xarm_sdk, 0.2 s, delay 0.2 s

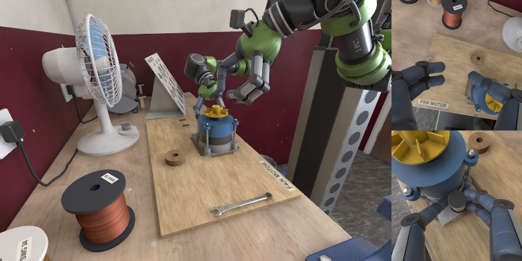R 499 8 68, 33 59 -74, 86 -50 -2, 23, tips 0 -20 145, 12 20 146, -12 20 146. L 554 234 219, 58 -2 -82, 11 -99 10, 34, tips 0 26 129, 12 -25 131, -12 -25 130. Base. Camera 721 562 322, -27 -86 -44, -95 32 -3
right.set_servo_cartesian([499.2, 8.1, 68.4, -178.3, -42.3, 58.6])
right.set_gripper_position(155)
right.move_thumb(0.0, -20.0, 145.1)
right.move_index(11.5, 19.9, 145.9)
right.move_middle(-11.5, 20.4, 146.3)
left.set_servo_cartesian([553.6, 234.1, 219.4, 173.1, -34.5, 10.3])
left.set_gripper_position(228)
left.move_thumb(0.0, 25.8, 129.3)
left.move_index(11.5, -25.2, 130.9)
left.move_middle(-11.5, -25.3, 130.3)
base.move(0.0, 0.0, 0.0)

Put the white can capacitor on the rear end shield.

right.set_servo_cartesian([499.4, 8.2, 68.3, -178.2, -42.3, 58.5])
right.set_gripper_position(219)
right.move_thumb(0.0, -26.2, 145.5)
right.move_index(11.5, 25.8, 146.1)
right.move_middle(-11.5, 26.3, 146.5)
left.set_servo_cartesian([553.9, 234.3, 219.1, 173.1, -34.5, 10.3])
left.set_gripper_position(230)
left.move_thumb(0.0, 25.8, 129.2)
left.move_index(11.5, -25.3, 130.8)
left.move_middle(-11.5, -25.4, 130.3)
